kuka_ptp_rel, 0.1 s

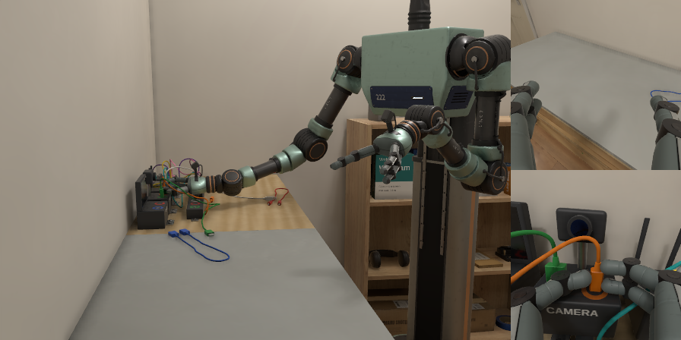R joints 11 23 60 76 21 33, 652 -550 877, 88 -48 -5, -47 -87 12, 9, tips 0 -13 129, 12 13 130, -12 13 130. L joints -9 -1 137 0 -62 90, 533 235 1035, 91 0 -41, 0 -100 0, 126, tips 0 75 145, 12 -74 147, -12 -74 147. Torso joints 736. Base. Camera 1351 1014 1228, -56 -81 -17, -82 57 -1

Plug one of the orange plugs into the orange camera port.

R: PTP_REL {A1 -1.04, A2 0.10, A3 1.53, A4 1.82, A5 0.20, A6 -1.63}
R: GRIP(23.0)
R: SET_thumb({thumb_x 0.0, thumb_y -1.5, thumb_z -0.4})
R: SET_middle({middle_x 0.0, middle_y 1.2, middle_z -0.1})
L: PTP_REL {A1 -0.05, A2 -0.20, A3 0.07, A4 -0.07, A5 0.00, A6 -0.18}
SET_base({forward 0.2, left 0.0, turn_left 0.05})
